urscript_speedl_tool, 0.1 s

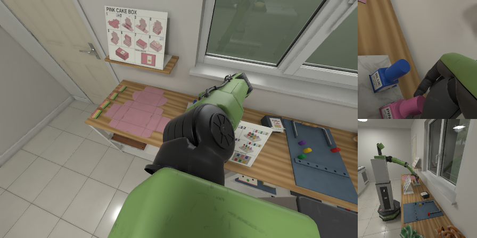R 195 727 647, 21 97 9, -36 -1 93, 17, tips 15 24 124, 16 66 125, 7 45 63, -10 43 56. Base. Head -72 56. Camera 1584, 0 83 56, 100 0 0

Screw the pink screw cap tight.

speedl(in_tool([0.000, 0.000, 0.000, 0.00, 0.00, 0.00]), a=5)
rq_move(209)
set_thumb([0.000, 0.000, 0.000])
set_index([-0.001, 0.010, 0.000])
set_middle([0.000, -0.007, 0.019])
set_ring([0.000, -0.006, 0.028])
set_base([0.000, 0.000, 0.00])
set_head([0.00, 0.00])
